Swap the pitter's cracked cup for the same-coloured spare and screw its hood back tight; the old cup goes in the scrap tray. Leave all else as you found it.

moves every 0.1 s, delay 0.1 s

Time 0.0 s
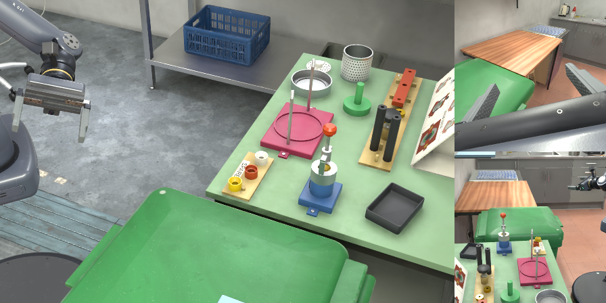C539 R415661463508521402407466485110e357584515

hold
B502501498
B508505494
B517509488
B525514482
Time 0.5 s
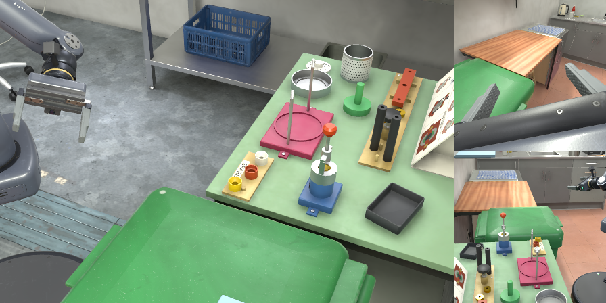C539 R417661465505521402407466488110e360584518

B532517477
B539521472
B546524467
B551526463
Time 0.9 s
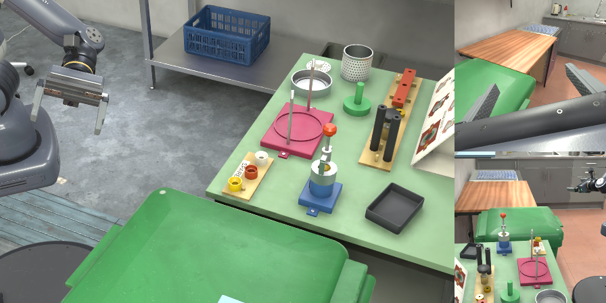C539 R425661474496521402406466496110e372584531

B555528460
B558530458
B561532456
B563532456
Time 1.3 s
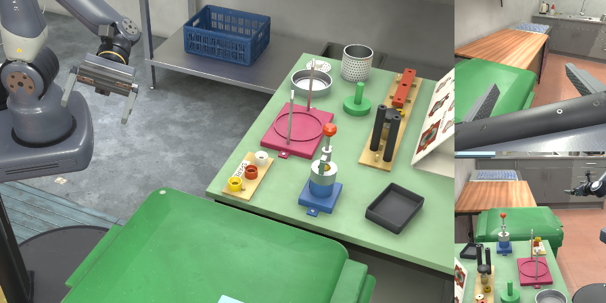C539 R435661481485522403406467507110e393584548

B562532456
B561531457
B557529459
B552527462
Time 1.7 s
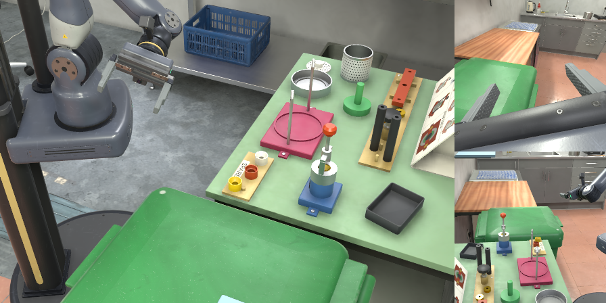C539 R452661494473521406408466519110e417584563

B548525464
B543522468
B536519474
B527515480
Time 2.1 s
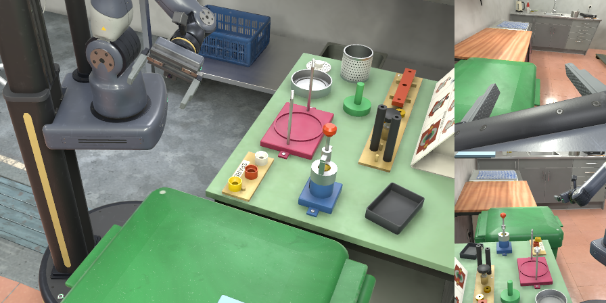C539 R465661500463521409410466529110e434584573

B520511485
B513507491
hold
hold
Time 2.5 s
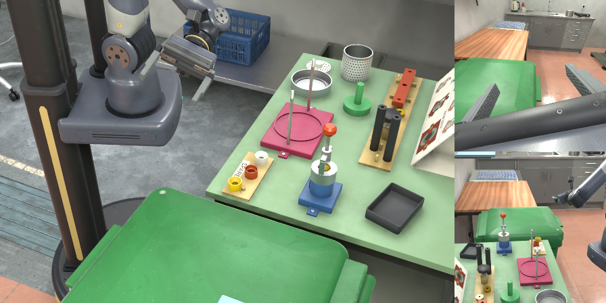C539 R468661501461521410411466531110e440584575

hold
hold
hold
hold
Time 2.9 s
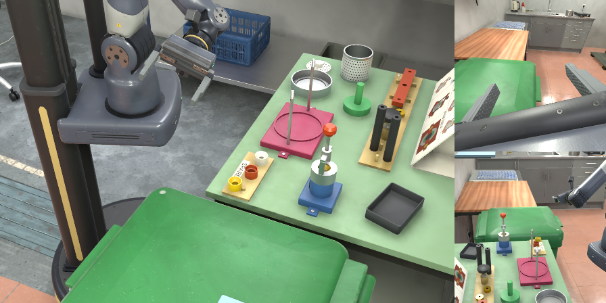C539 R467661501461521410411466530110e440584575

R501501502500500499500
R504501501499500494500
R508500500498501488500
R513500499497502478500
R519501498496504469500
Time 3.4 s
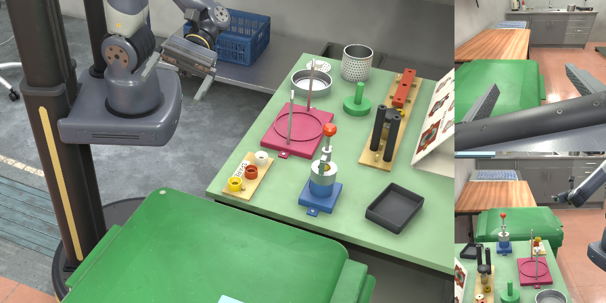C539 R470661500464526410407484532110e439584576

R523501498496506464500
R525500497497507461500
R525500497498509460500
R525500497499511460500
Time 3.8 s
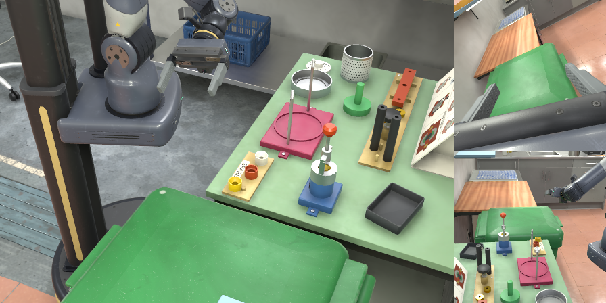C539 R479661499472537412414532540110e437583577

R525501497500512461500
R526500498501514461500
R525500498502516462500
R525500498503518463500
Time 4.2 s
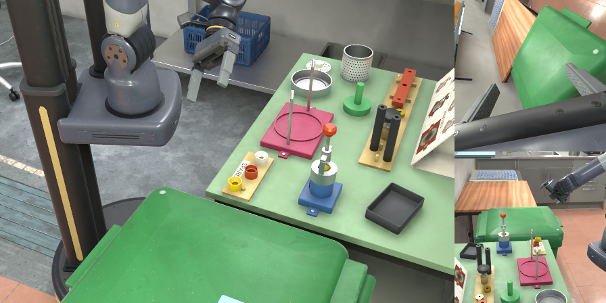C539 R491661497481552416456572554110e437583576

R525500498504520464500
R526500498504521464500
R525501498505522466500
R525500499506524467500
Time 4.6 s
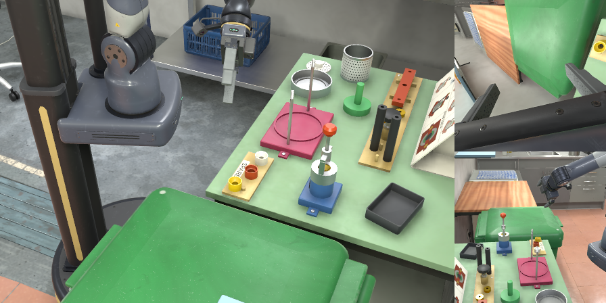C539 R503661495490566426525574562110e441584574

R525500499507526469500
R526500498507527470500
R526501498507528471500
R526501498508528472500
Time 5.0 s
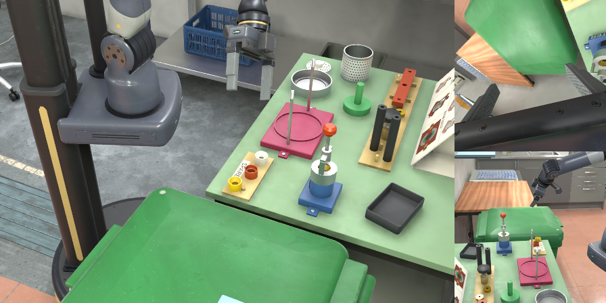C539 R513660494494576435572549550110e448584571

R525501498509530474500
R525502498509532475500
R525503499509532477500
R524503499510533478500
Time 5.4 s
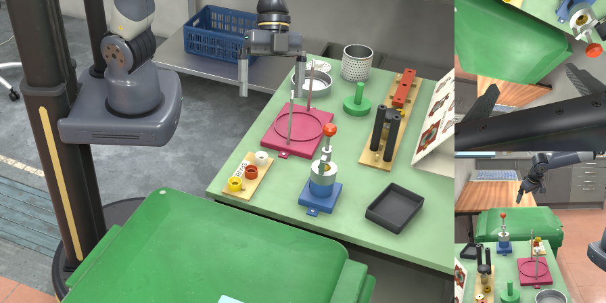C539 R524661492498585447599510513110e456586566

R523504499510535480500
R523504499510535482466
R523505499510536483500
R522505499510537485500
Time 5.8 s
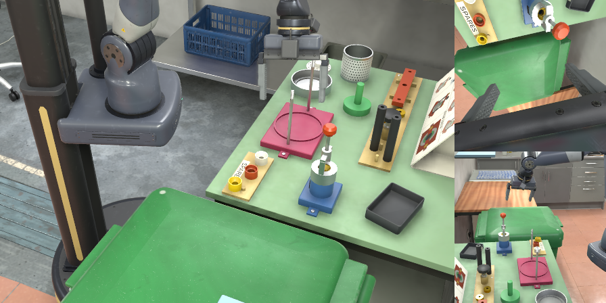C539 R536662491500593463587482453097e465590559

R521506500510537487500
R520506500511538488500
R520507500511539489500
R520508499510539491500
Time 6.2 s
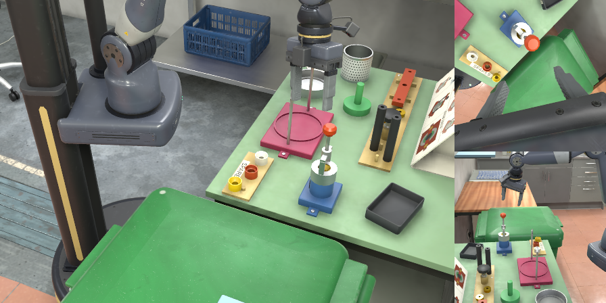C539 R544664490500597477549480415076e475596552

R519508500510539493500
R519508500510539495500
R517508500510536497500
R515508500509533498500
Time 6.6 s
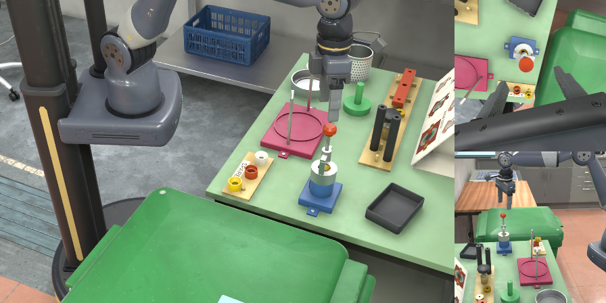C539 R553668489500600492492492401076e484604544

R511506501506525499500
R507504502503516500500
R503502501501507500500
hold
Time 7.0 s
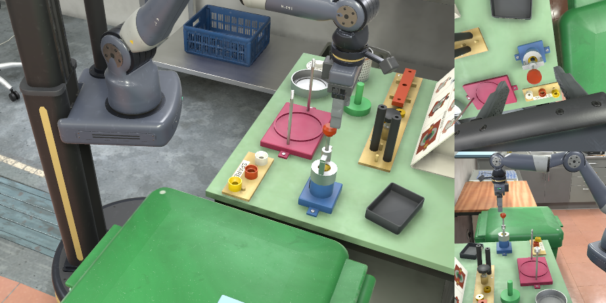C539 R557670489499600500460499409076e489609541

R498500502500500499500
R498500502
R499500502500500500500
R499501501
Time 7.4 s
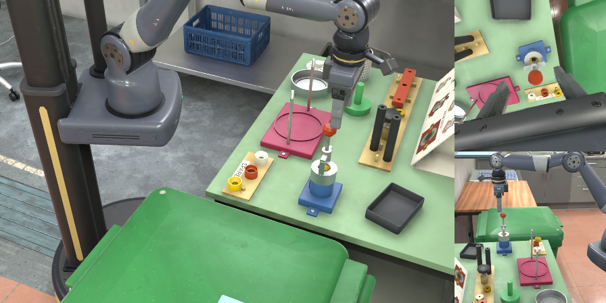C539 R557670489500600500459500409076e488609541

hold
hold
hold
R498500503
hold
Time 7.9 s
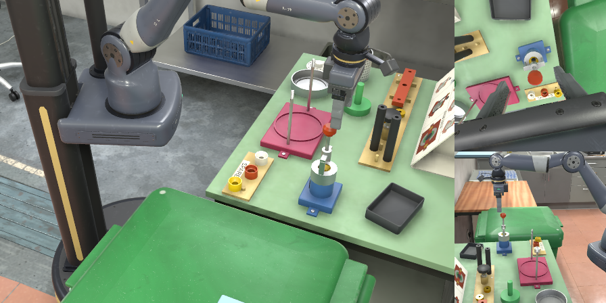C539 R557670489500600500459500409076e488609541

R498501503
R498501502
hold
hold
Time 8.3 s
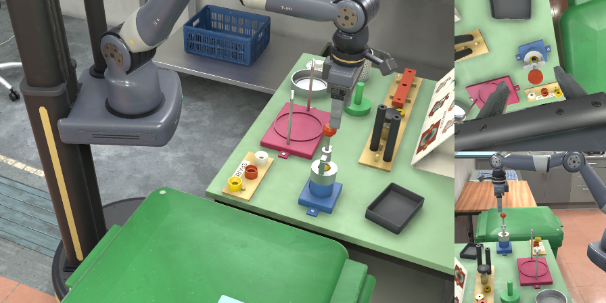C539 R557670489500600500459500409076e488608541

R497507502500500500496
R495515502
R492524502
R490532502500501500494
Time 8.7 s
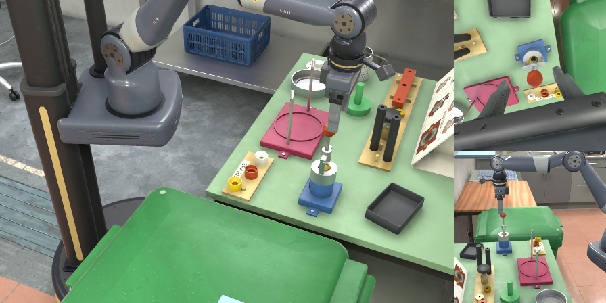C539 R555676490500600500459500409072e487607542

R491535502
R493535502
R496532502500500501500
R498528501
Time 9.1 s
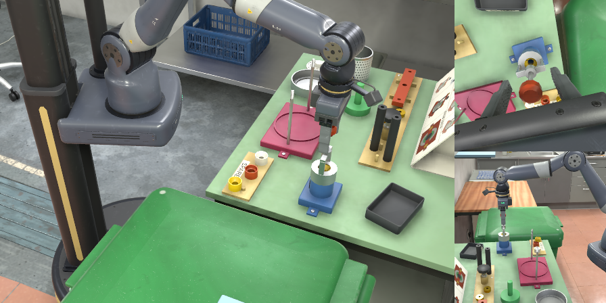C539 R553692490499600500459500409066e488608541

R499521501
R499513501
R499506502
hold
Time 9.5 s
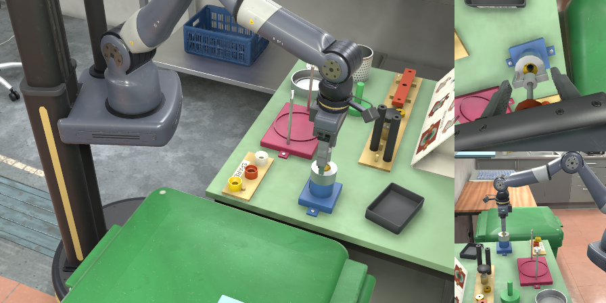C539 R553697490499600500459500409066e489610540

hold
R499500501499500500479
hold
hold
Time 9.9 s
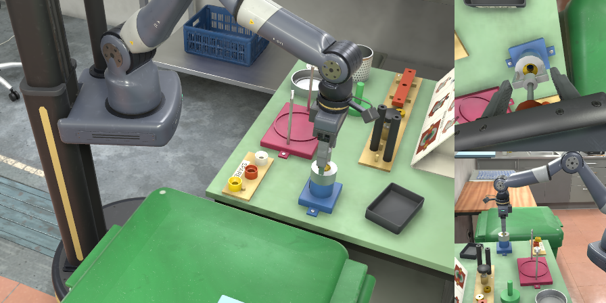C539 R553697490499600500459499409056e489610540

hold
hold
hold
R499500501500495499500
R499500501500486499500
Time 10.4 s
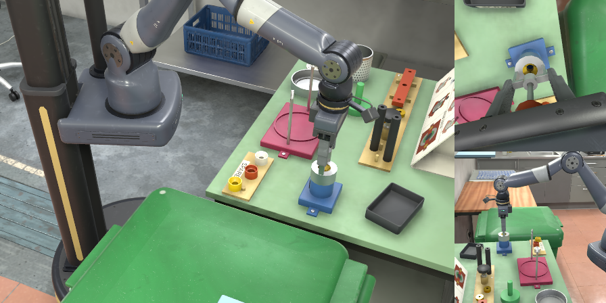C539 R553697490499600500463499407055e489610540

R499500501501469500500
R499500502501455500500
R499500502501448500500
R499500502501448500500
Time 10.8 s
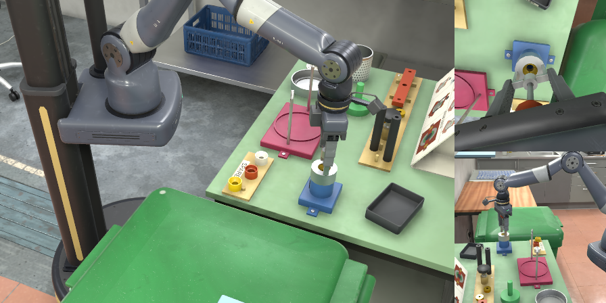C539 R553697490499600499528500404055e489610540

R499500502501448500500
R498500502501448500500
R498500502501448500500
R498500502501448500500
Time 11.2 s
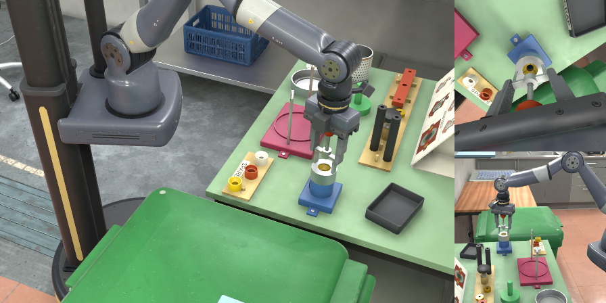C539 R553697490499600499587500451055e489609540

R498500502501449500500
R498500502500449501500
R498500502500449501500
R498500502500449501500
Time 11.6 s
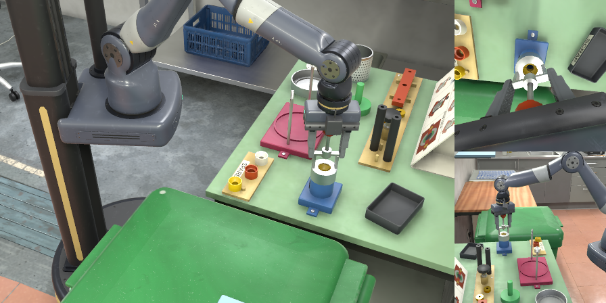C539 R553697490500600500599500517055e489609540

R498500501500448501500
R498500501500448501500
R498500501500448501500
R498500501500450501500
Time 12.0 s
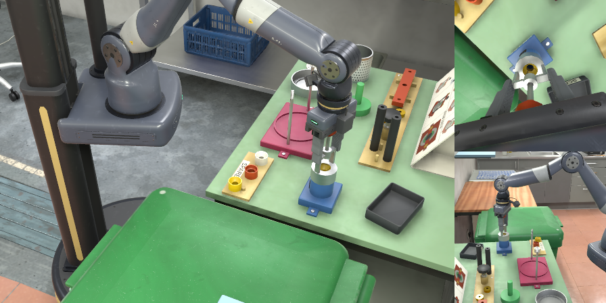C539 R553697490500600500559500581055e489610540

R498500501500458501500
R498500501500469500500
R498500501500483500500
R498501501500493500511
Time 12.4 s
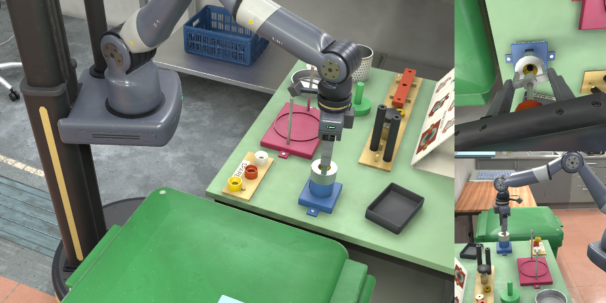C539 R553697490499600500515500599055e489610540

R498501501500499500500
R498501501500502500500
R499500502500507500500
R500500502500514500500
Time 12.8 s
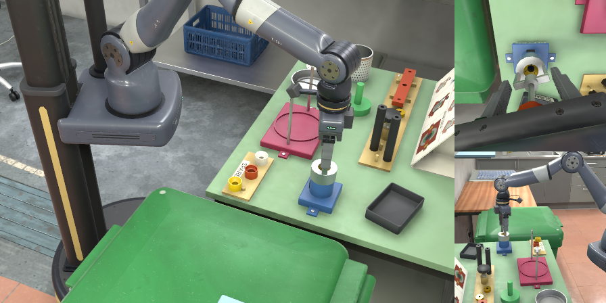C539 R552697490499600500518500598066e489610540

R500500502500530500500
R499500501499545500500
R499500501499552500500
R499500502500554500500
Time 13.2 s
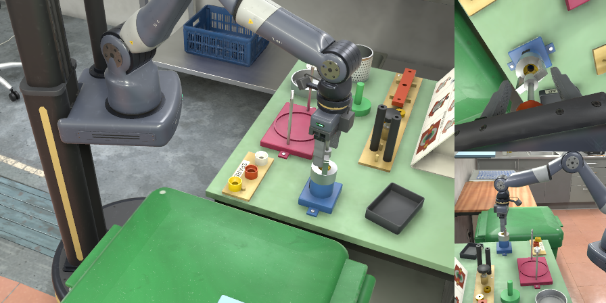C539 R553697490499600500570501571066e489610540

R499500501500554500500
R499500501500553500500
R499501501500553500500
R499501502500554500500
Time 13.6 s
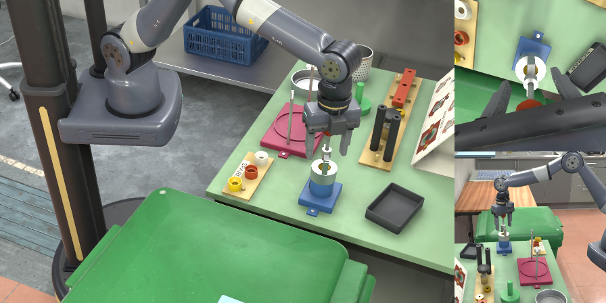C539 R553697490499600500599501488066e489610540

R499500502500554500500
R499500501500554500500
R499500501499554500500
R499501501499553500500
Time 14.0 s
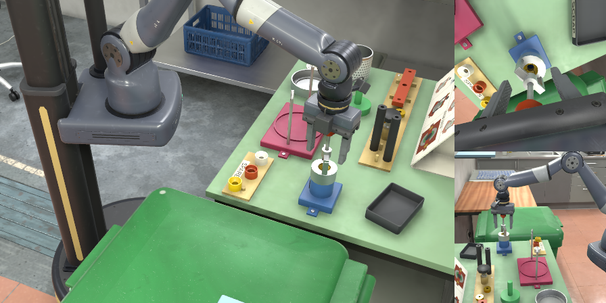C539 R553697490499600500567501426066e489610540

R500500502500554500500
R499500502500552500500
R499500501500543500500
R499501501500530500500
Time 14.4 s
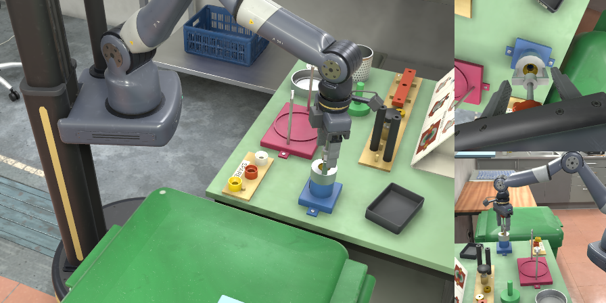C539 R553697490499600500500500400066e489610540

R499501501499516500500
R499500502499505500500
hold
hold
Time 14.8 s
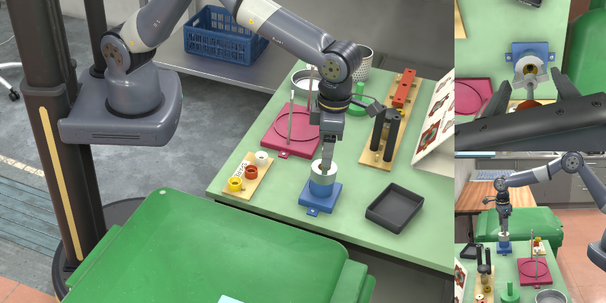C539 R553697490499600500485500401066e489610540

R499501501500499500478
R499501501500498500500
R499500501500493500500
R499500501500486500500
R499500501500470500500
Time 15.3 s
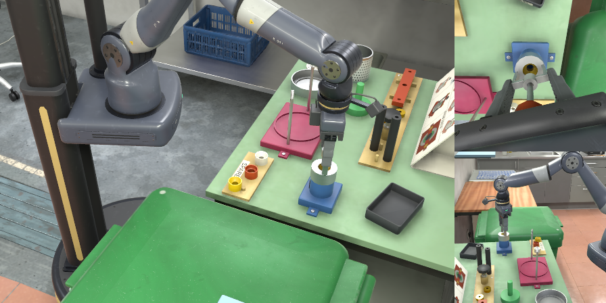C539 R553697490499600500493500400055e489610540

R499500501500455500500
R499500501500449500500
R499500501500447500500
R499500501501447500500
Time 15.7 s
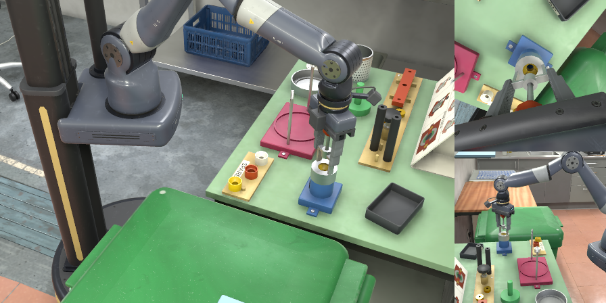C539 R553697490499600500555500417055e489610540

R499500501501446500500
R498500501501447500500
R498500501500446500500
R498500501500447500500
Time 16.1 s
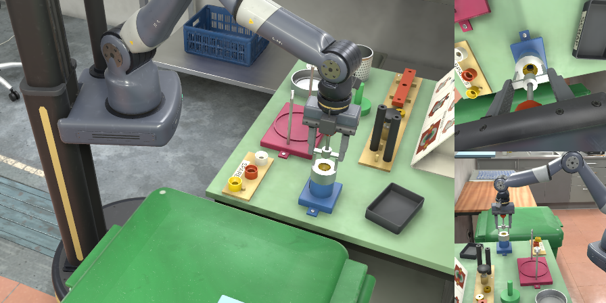C539 R553697490499600500600501493055e489610540

R498500501500447500500
R498500501500446500500
R499500501500446500500
R499500501500447500500
